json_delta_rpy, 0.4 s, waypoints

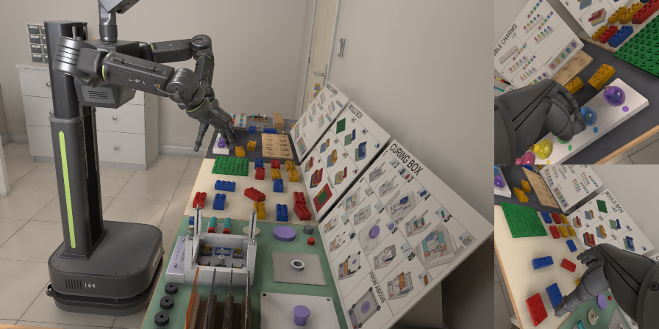R 519 -485 167, 0 0 -100, 87 49 0, 81, tips 13 -10 103, 18 89 104, 3 90 105, -11 90 102, -24 88 86. L 508 13 52, 3 0 -100, -100 -3 -3, 0, tips 15 -30 90, 15 -49 91, 6 -37 63, -8 -33 55, -18 -33 50. Base. Camera 624 -1489 515, 0 93 -36, 100 3 8

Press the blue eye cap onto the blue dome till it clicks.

{"right": {"position": {"x": 0.4, "y": -0.5, "z": -0.6}, "rotation": {"roll": 0.0, "pitch": 0.0, "yaw": -0.1}, "thumb": {"thumb_x": -0.1, "thumb_y": 0.1, "thumb_z": 0.0}}, "left": {"position": {"x": 0.1, "y": 0.1, "z": -7.5}, "rotation": {"roll": 0.1, "pitch": 0.2, "yaw": 1.5}, "thumb": {"thumb_x": 0.0, "thumb_y": 0.3, "thumb_z": 0.7}, "index": {"index_x": 0.4, "index_y": -0.3, "index_z": 0.0}, "middle": {"middle_x": 0.0, "middle_y": 0.0, "middle_z": 0.5}, "ring": {"ring_x": -0.8, "ring_y": 0.0, "ring_z": 0.1}, "little": {"little_x": 1.0, "little_y": 0.0, "little_z": -0.1}}, "base": {"forward": -0.1, "left": 0.5, "turn_left": 0.0}}
